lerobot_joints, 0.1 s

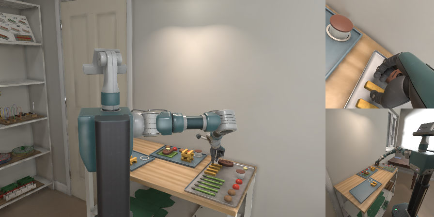R joints 71 99 -103 87 59 -30 58, 378 -655 43, 2 1 -100, 71 -70 1, 24, tips 15 27 124, 24 67 125, 6 66 125, -10 40 66, -21 39 59. Torso joints 748. Base. Camera -922 28 691, 95 -24 -22, -24 -97 3
{"j1.pos": 71.3, "j2.pos": 98.9, "j3.pos": -103.1, "j4.pos": 86.7, "j5.pos": 59.1, "j6.pos": -29.6, "j7.pos": 58.2, "grip.pos": 25, "thumb_x.pos": 15.2, "thumb_y.pos": 27.3, "thumb_z.pos": 124.3, "index_x.pos": 24.2, "index_y.pos": 66.7, "index_z.pos": 125.1, "middle_x.pos": 6.2, "middle_y.pos": 66.2, "middle_z.pos": 124.9, "ring_x.pos": -10.2, "ring_y.pos": 40.1, "ring_z.pos": 66.2, "little_x.pos": -21.4, "little_y.pos": 38.8, "little_z.pos": 59.3, "t1.pos": 747.7, "forward.pos": 0.0, "left.pos": 0.0, "turn_left.pos": 0.0}

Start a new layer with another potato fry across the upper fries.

{"j1.pos": 70.9, "j2.pos": 98.2, "j3.pos": -103.9, "j4.pos": 86.2, "j5.pos": 58.1, "j6.pos": -28.7, "j7.pos": 59.7, "grip.pos": 26, "thumb_x.pos": 15.4, "thumb_y.pos": 27.3, "thumb_z.pos": 124.3, "index_x.pos": 24.2, "index_y.pos": 67.4, "index_z.pos": 125.7, "middle_x.pos": 6.2, "middle_y.pos": 66.3, "middle_z.pos": 124.9, "ring_x.pos": -10.2, "ring_y.pos": 40.9, "ring_z.pos": 66.0, "little_x.pos": -21.0, "little_y.pos": 38.9, "little_z.pos": 59.3, "t1.pos": 747.7, "forward.pos": 0.0, "left.pos": 0.0, "turn_left.pos": 0.0}
